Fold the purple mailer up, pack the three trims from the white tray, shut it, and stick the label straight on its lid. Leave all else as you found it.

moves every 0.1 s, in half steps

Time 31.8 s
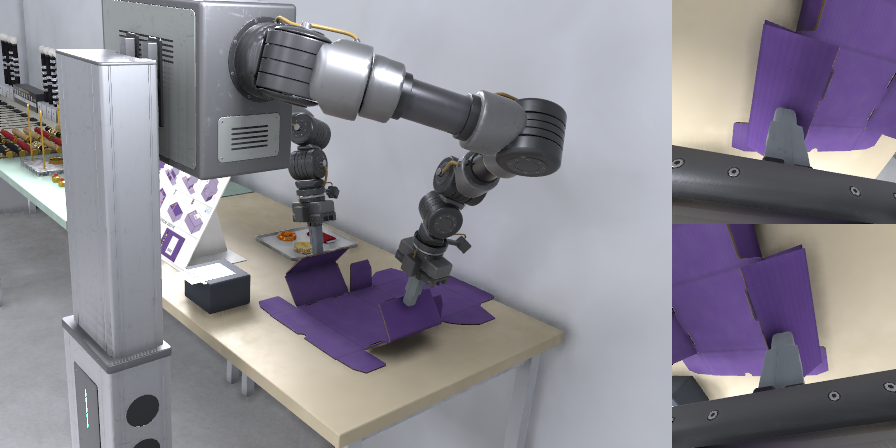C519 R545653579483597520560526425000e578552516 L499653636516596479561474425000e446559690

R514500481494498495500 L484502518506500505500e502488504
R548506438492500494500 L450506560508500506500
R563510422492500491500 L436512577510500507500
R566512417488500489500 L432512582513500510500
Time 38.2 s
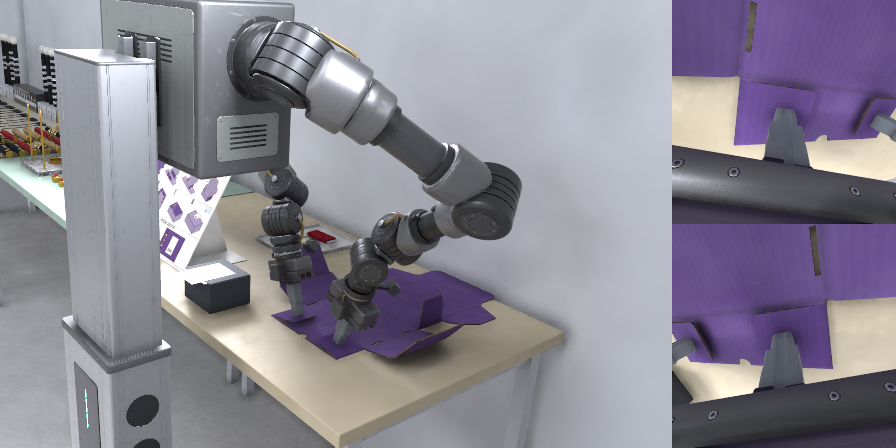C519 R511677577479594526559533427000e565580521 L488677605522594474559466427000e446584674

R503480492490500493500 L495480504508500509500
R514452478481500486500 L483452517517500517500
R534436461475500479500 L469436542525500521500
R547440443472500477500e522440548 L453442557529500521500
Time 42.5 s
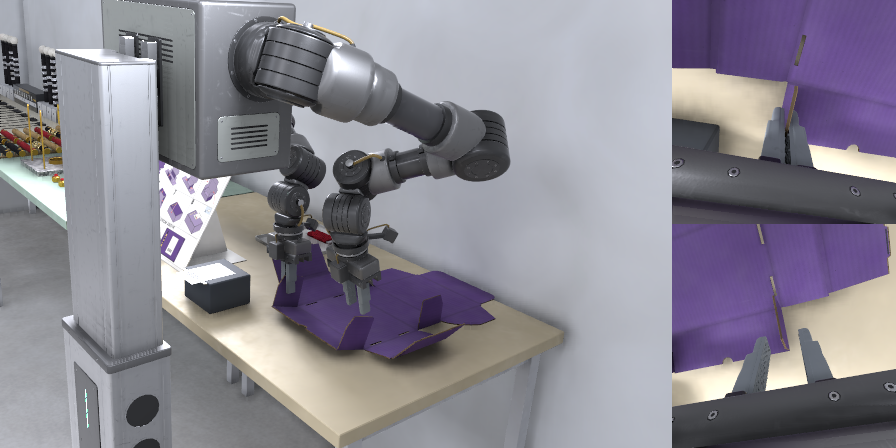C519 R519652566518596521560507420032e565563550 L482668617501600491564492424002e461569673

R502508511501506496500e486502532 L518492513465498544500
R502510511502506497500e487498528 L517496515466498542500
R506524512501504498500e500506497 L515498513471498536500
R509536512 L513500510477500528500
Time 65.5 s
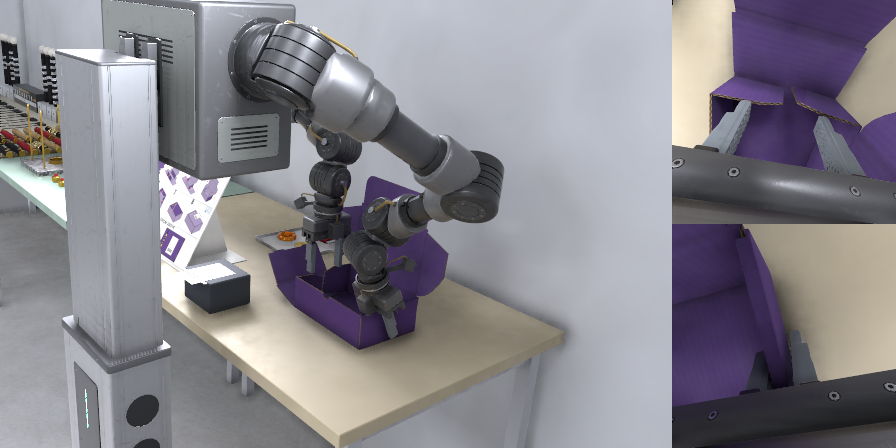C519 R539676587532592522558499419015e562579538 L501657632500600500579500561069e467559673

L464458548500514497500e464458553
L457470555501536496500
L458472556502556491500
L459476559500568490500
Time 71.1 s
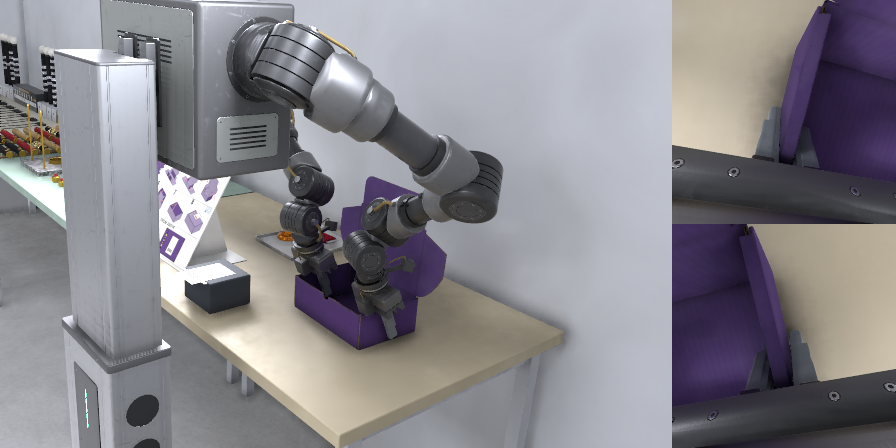C519 R538676586532592521558499419014e562579538 L503676633530592523561500421009e463575667

L498518503506502492495
L498516503
hold
hold
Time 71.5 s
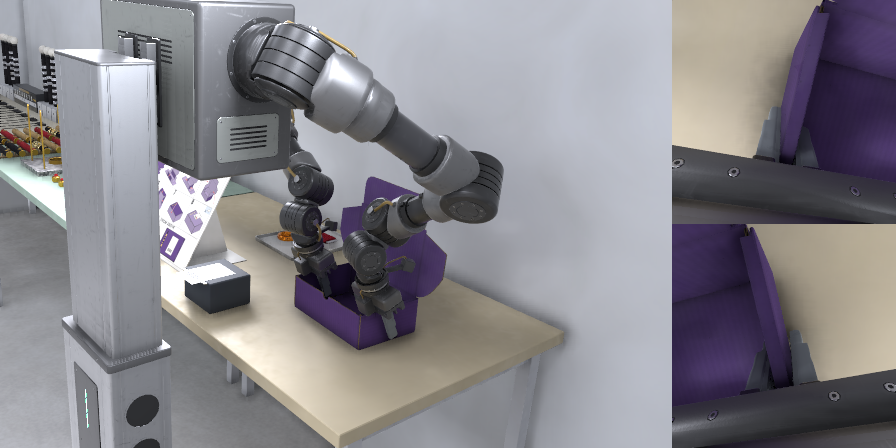C519 R538676586532592522558499419014e562579538 L503676633530592523561500420008e463575668

L496522505506500492508
L498528506
L495532506
L495534506
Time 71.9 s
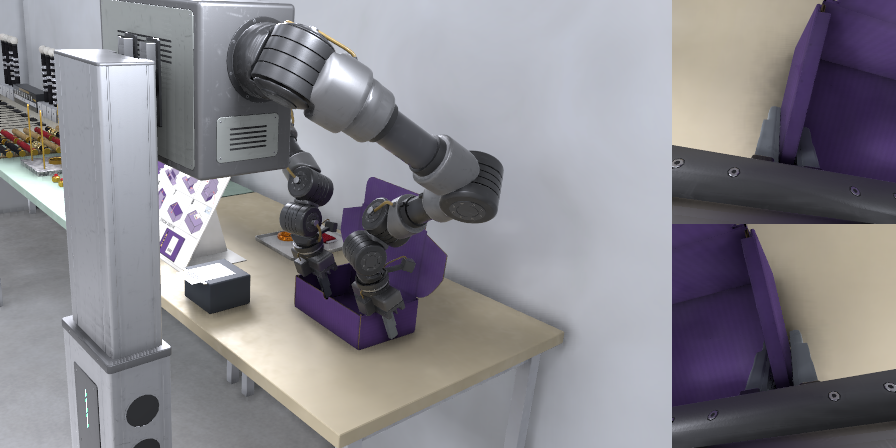C519 R538676586533592522558499419014e562579538 L503676633530593522561499421010e462575668

L495532506509500494508
L495530506512498494510
L497530508512498494505
hold
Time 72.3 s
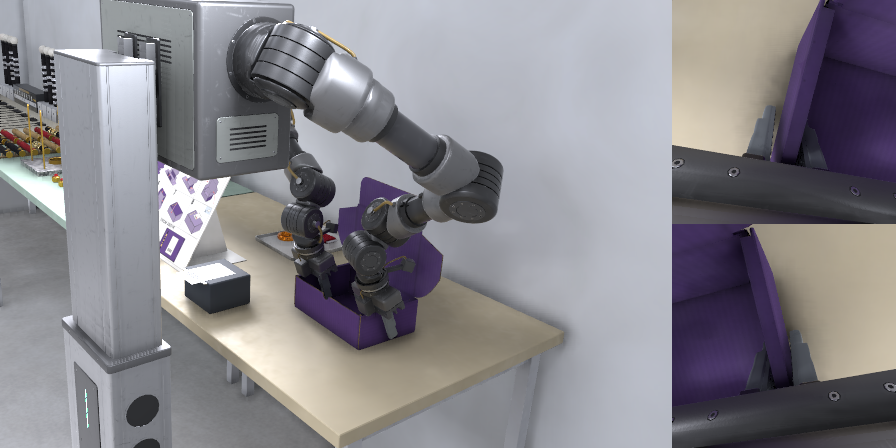C519 R538676586533592522558499419014e562579538 L503677634527593523561502421020e463576667

L500530507514498491500
L500532507516498492500
L501534506514498491500
L502530504
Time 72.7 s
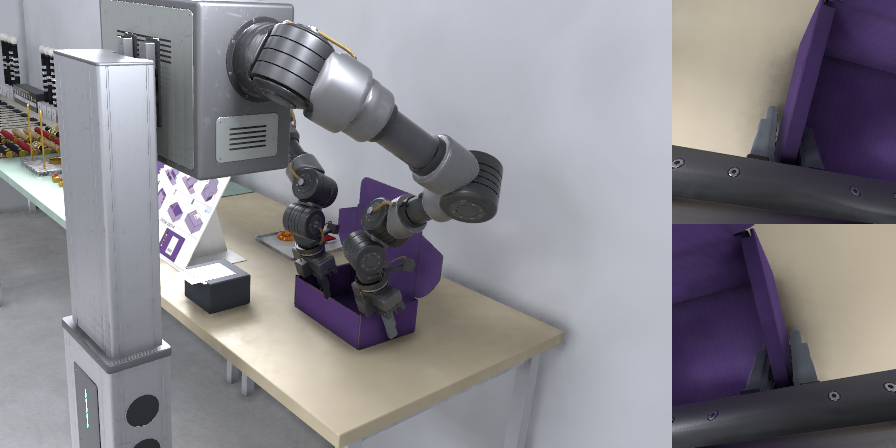C519 R538676586533592522558499419014e562579538 L502677634525594525561504421015e463577666

L504518505511498486500
L505506504507500483500
L505504504507500483500
hold
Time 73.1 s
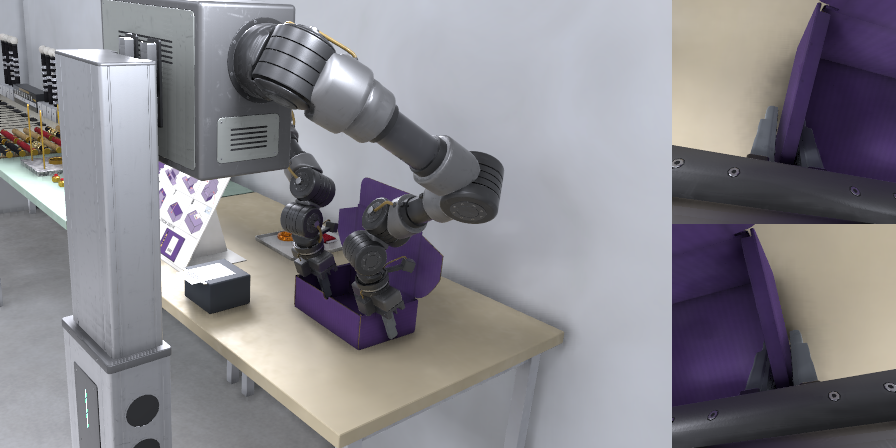C519 R538676586532592521558499419014e562579538 L503676634529593524561502421015e463576667

hold
L499510502506500492500
hold
hold
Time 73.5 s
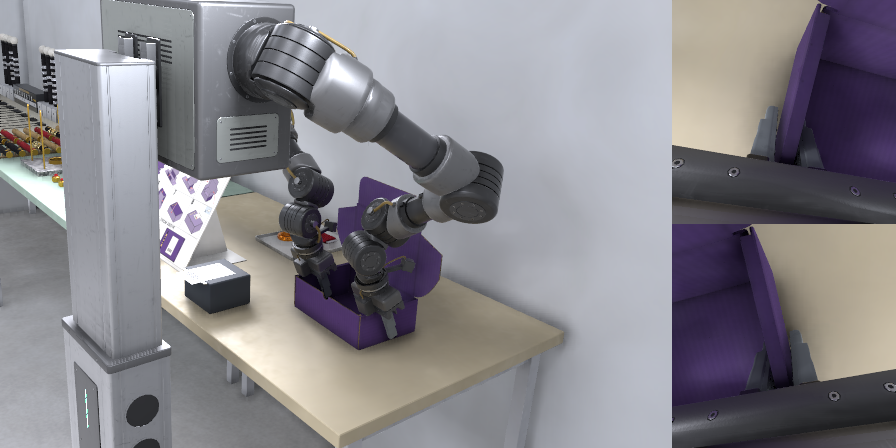C519 R538676586533592522558499419014e562579538 L503676634530592525561502421015e462576667

R500486500501498498509 L498486499500502497509
R496458499499498504500e517474500 L498458493493504502500
R493428500497498515500e526454502 L496428492487504508500
R489414494492498521500e530440503 L490414490482502514500
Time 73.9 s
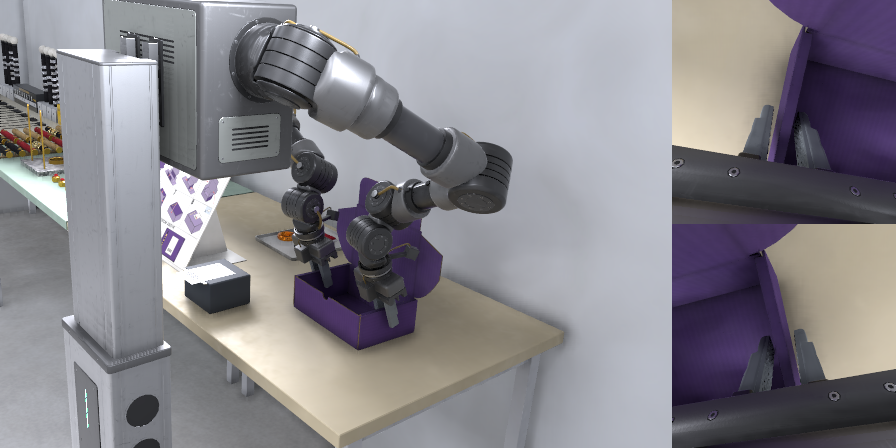C519 R537667586525595520559501419023e565574538 L502667633526595518559499419024e463572670

R486406489488498526500e534434498 L487406488480502517500
R480406487488498526500e533430499 L485408497477500518500
R457426488493498520500e515440526 L470436540478486513500
R431452489e495444571 L453468590478468509500
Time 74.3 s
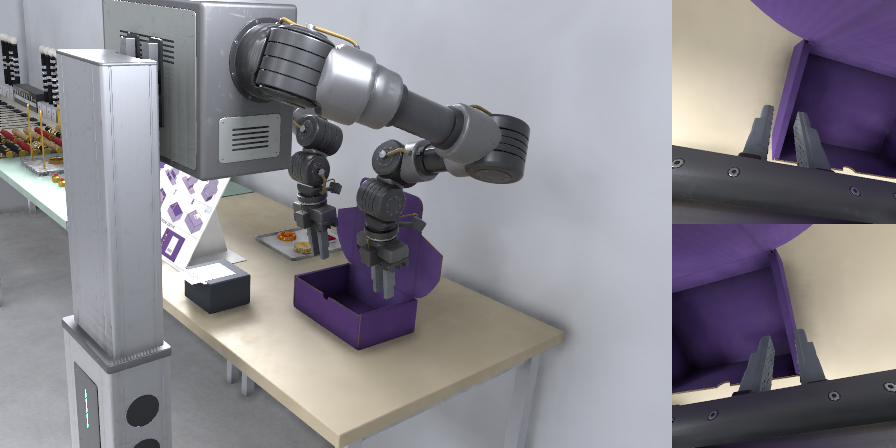C519 R531651583511598515560506420023e570561539 L498652636516599506564494423024e460559679

R427474491e479458586 L441488620479458505500
R441482496e478474571 L438492628480456503500
R468490496e484492535 L440494625482456504500
L445492618482456504500
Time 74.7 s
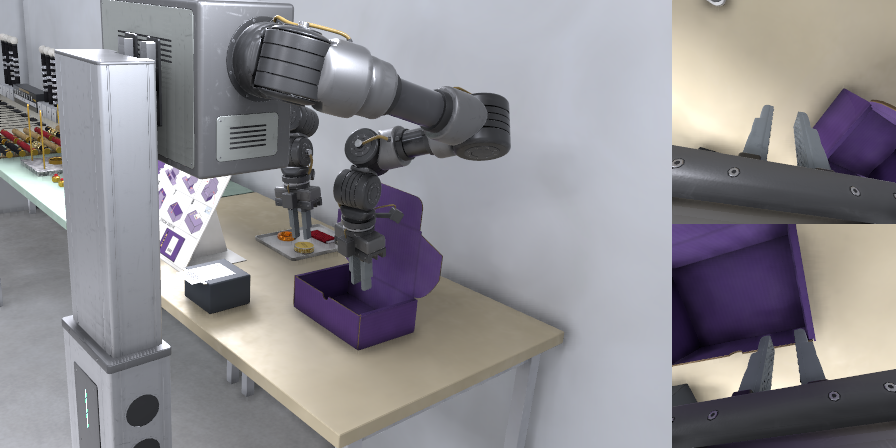C519 R521647583511598515560505420023e567556553 L485650662513599497584487447024e436555696

L448490618482456504500
L446492620482458504500
L444494623482458504500e411474523
L441494620483458503500
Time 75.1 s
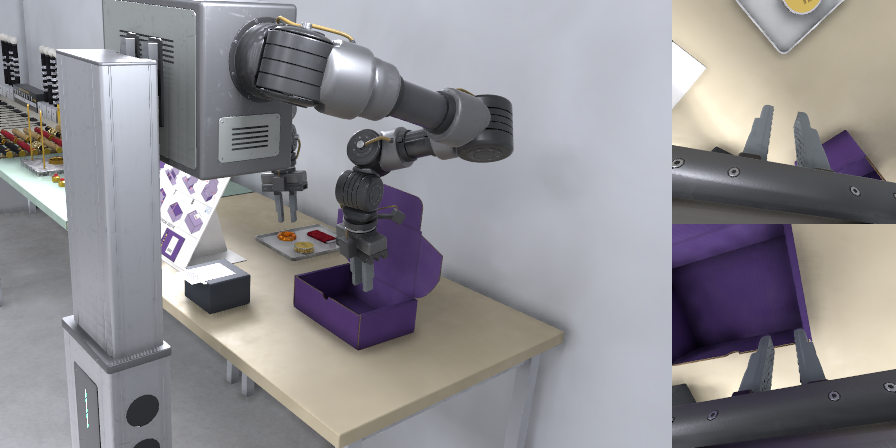C519 R521647582511598515560505420023e567556552 L475648685513598488596485476024e415551703

L451494600488464503500
L467494572490474503500
L485498537496486502500
L496500512
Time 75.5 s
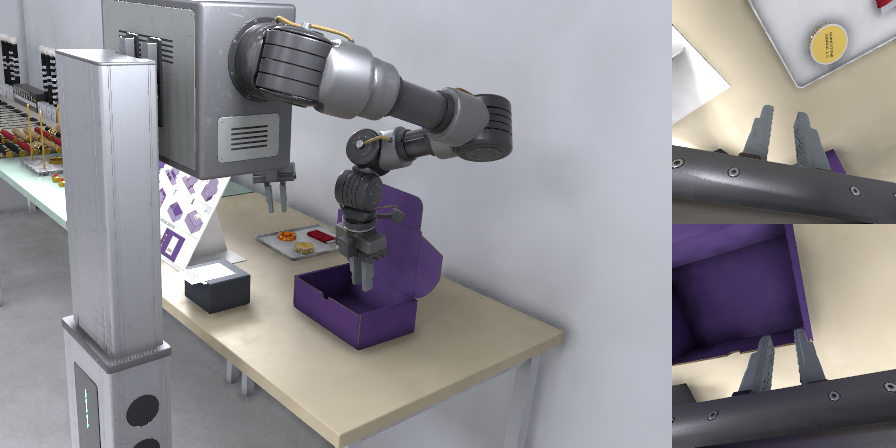C519 R521647582511598515560505420023e567556553 L469647698514598484599485493024e406548704

L500500500500500500500
hold
hold
hold
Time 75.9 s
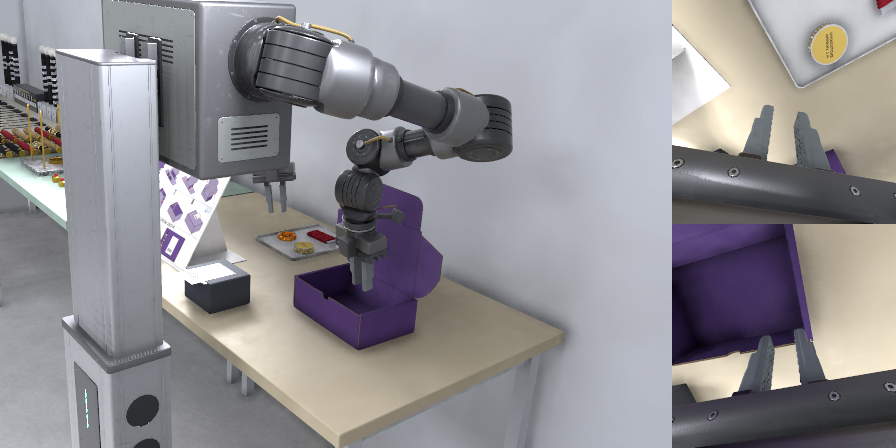C519 R521647582511598515560505420023e567556553 L468647698514598484599485493024e406548704

hold
R497500498
R497500498 L503502500
hold
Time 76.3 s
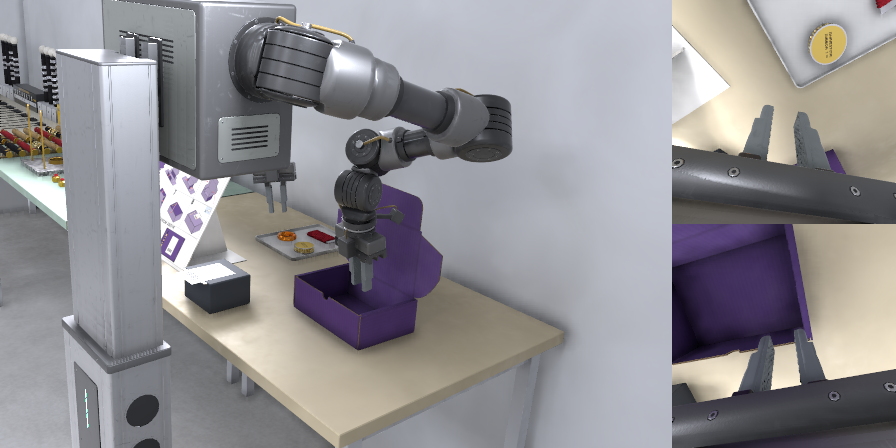C519 R521647582511598515560505420023e567556553 L469647698514598484599485492024e406548704

L500500500
hold
hold
B500500496
B500500485
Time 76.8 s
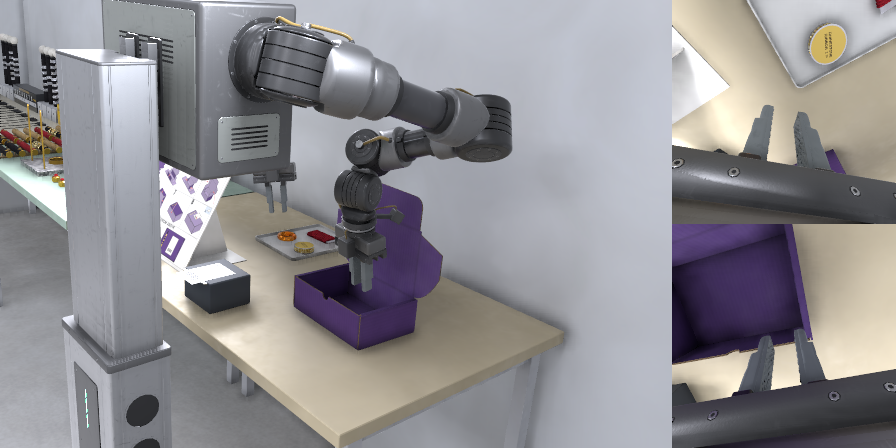C519 R521647582511598515560505420023e567556553 L469647698514598484599485492024e407548704

B500500469
R502502497 L504500498 B500500452
R503502495 L506500494 B500500440
B500500434
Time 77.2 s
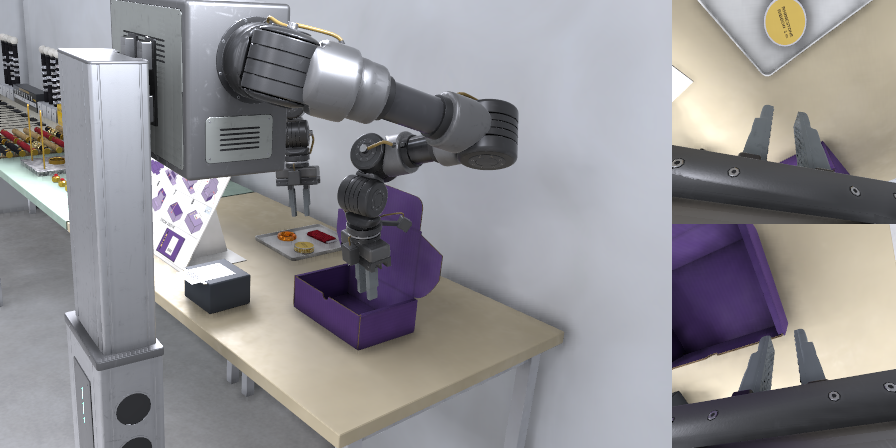C519 R524647570513598513549505413023e566556535 L488647692512598482597485480024e427548706

B500500432
B500500433
B500500438
B500500448
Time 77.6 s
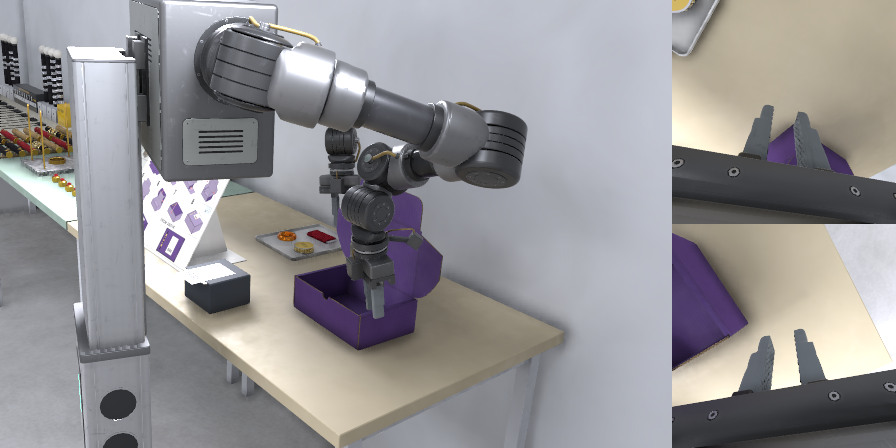C519 R526647550515598510531505405023e560556508 L515647677508598480591485461024e459549703

B500500462
L499500502 B500500477
L497500503
R499498504 L495500505
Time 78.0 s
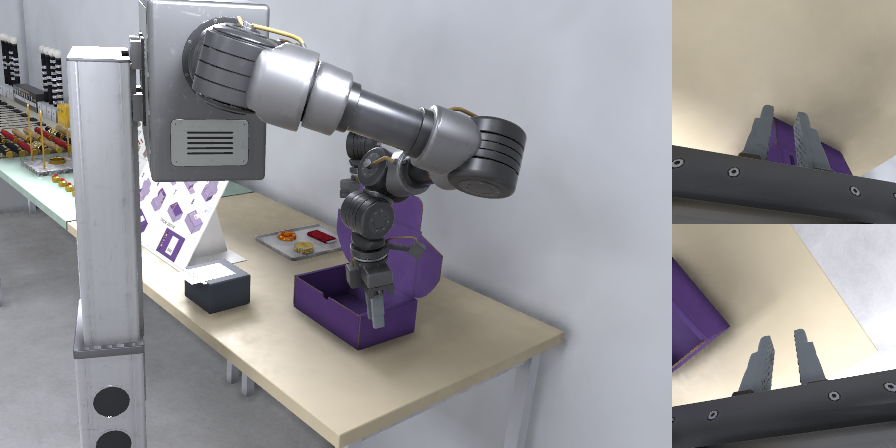C519 R526647542515598509523506403023e556556498 L525647670506598480587485454024e470549701

hold
R500500502
hold
hold
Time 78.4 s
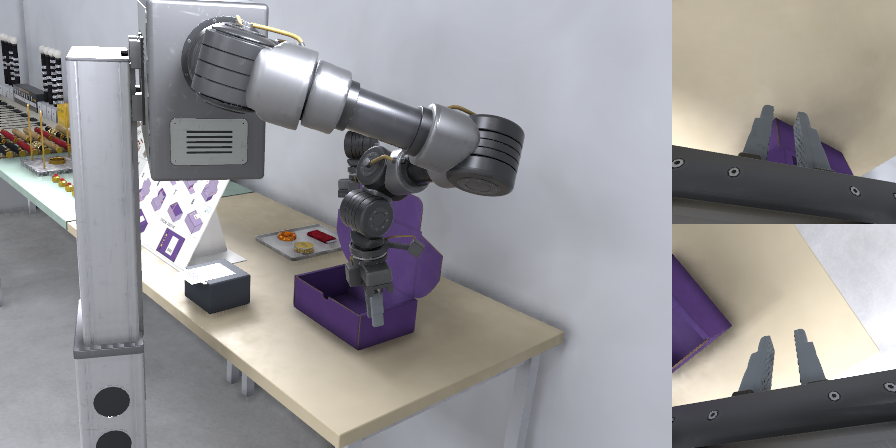C519 R526647543516598509523505403023e557556498 L524647670506598480587485454024e470548701

hold
hold
hold
hold
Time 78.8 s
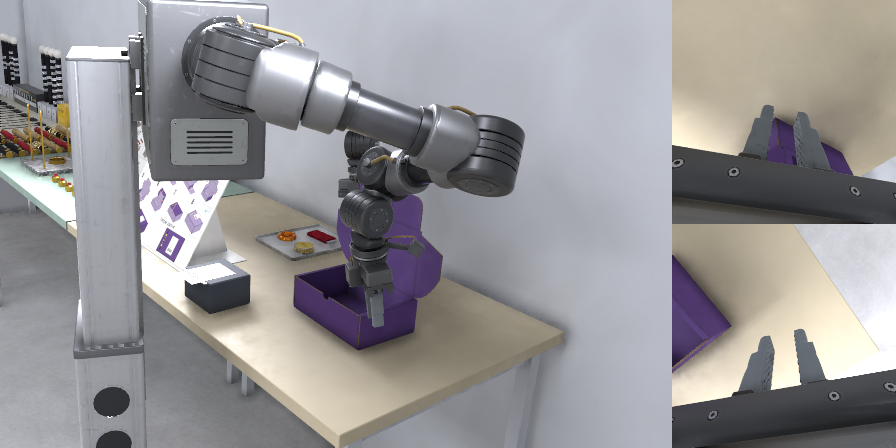C519 R526647543516598509523505403023e557556498 L524647670506598480587485454024e470548701

hold
hold
hold
L469512538503472505500
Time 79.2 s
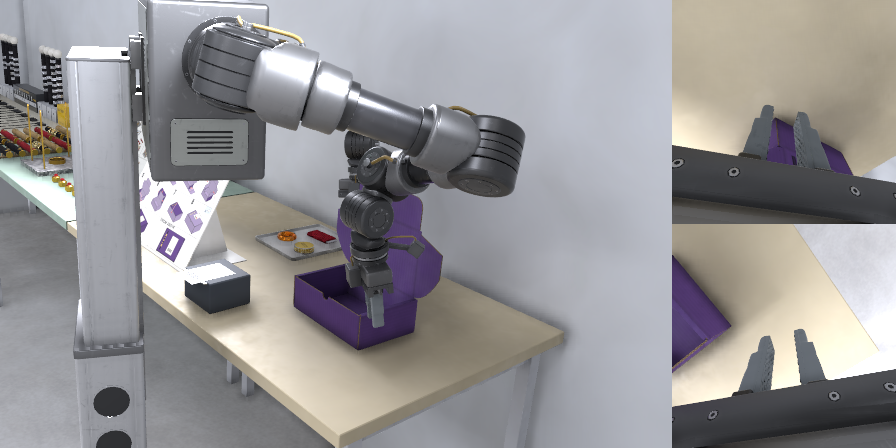C519 R526647543515598509523505403023e557556498 L524647670506598480587485454024e470548701

L437524576506444508540
L416532598510428510540
L415532600510428510540
L418532596510428510540
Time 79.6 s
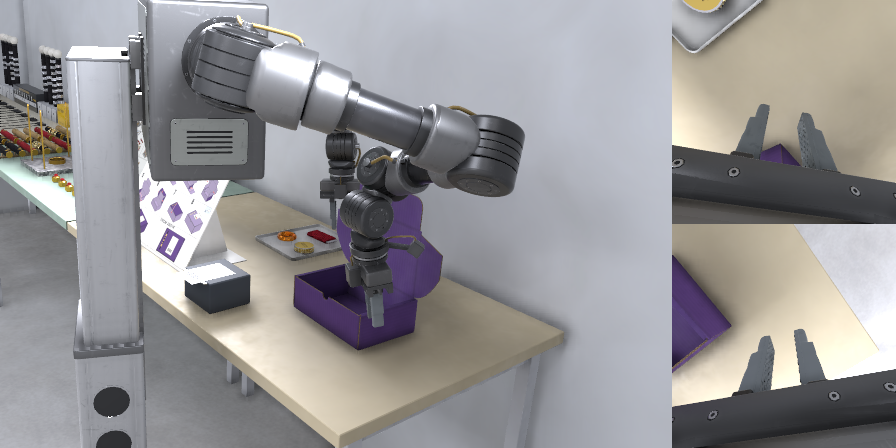C519 R526647543516598509523505403023e557556498 L510653687507599488600493494039e456550706

L421532595510428510540
L421532595510428510528
L421530593508432510500e459502509
L435526577506444508500
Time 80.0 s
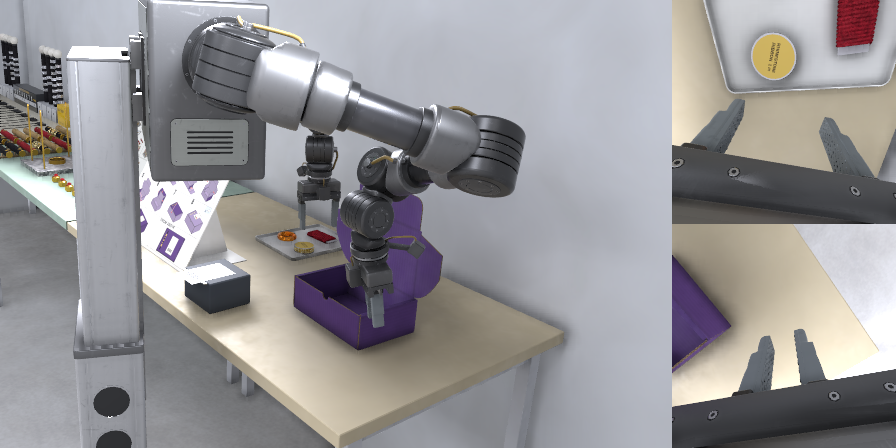C519 R526647543515598509523505403023e557556498 L495659706503600497591499542082e445551709

L452518559506458508500
L472510531503476505500
hold
hold
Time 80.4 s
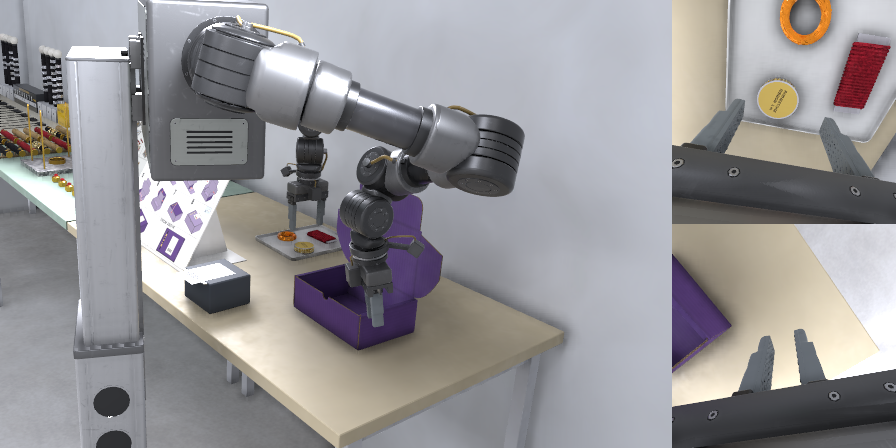C519 R526647543516598509523505403023e557556498 L488662714500600499580500560082e442552709

hold
hold
L498536491
L496568483
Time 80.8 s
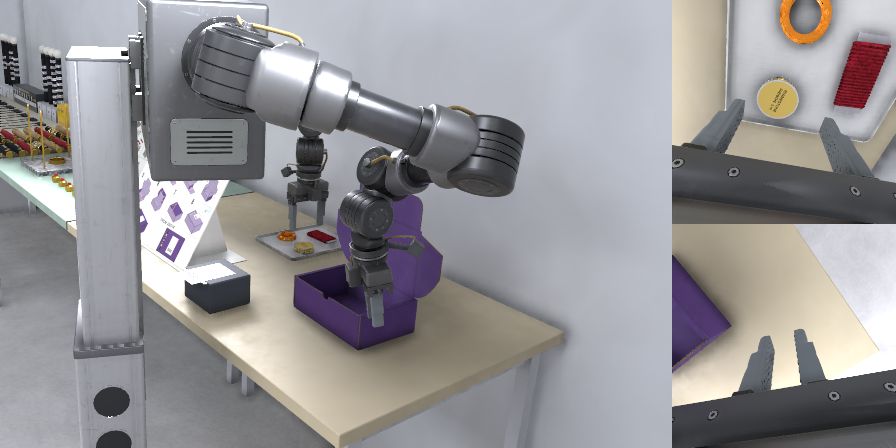C519 R526647543516598509523505403023e557556498 L488664713500600499580500559082e443553708

L496576483
L499560494
L500542498
L500526500
